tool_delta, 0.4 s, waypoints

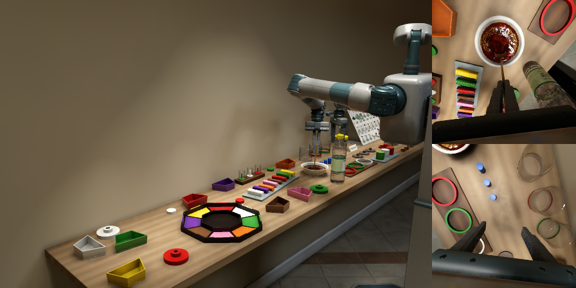R 771 641 2424, 0 100 0, -25 0 97, 94. L 553 607 2104, -7 94 -32, 98 1 -21, 6. Base. Camera 764, 0 26 97, 100 1 0

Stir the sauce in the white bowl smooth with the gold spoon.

R500500500 L538528486499498500494 B500500500
